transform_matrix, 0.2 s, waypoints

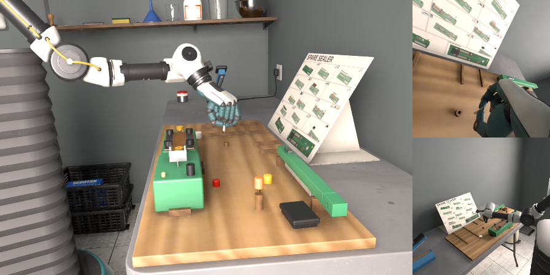R 579 -386 78, 0 0 -100, 59 -81 0, 0, tips 18 37 106, 20 53 108, 6 45 62, -10 43 56, -22 42 51. Base. Camera 121 -1201 315, 42 87 -27, 89 -45 -5
matrix: 0.805 0.593 -0.002 0.579 0.593 -0.805 0.002 -0.386 0.000 -0.003 -1.000 0.078; gripper: 0.000; thumb: 0.018 0.037 0.106; index: 0.020 0.053 0.108; middle: 0.006 0.045 0.062; ring: -0.010 0.043 0.056; little: -0.022 0.042 0.051
base: 0.000 0.000 0.000

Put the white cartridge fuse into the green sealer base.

matrix: 0.861 0.509 -0.001 0.538 0.509 -0.861 0.004 -0.433 0.001 -0.004 -1.000 0.090; thumb: 0.019 0.041 0.104; index: 0.020 0.049 0.105; little: -0.021 0.041 0.051
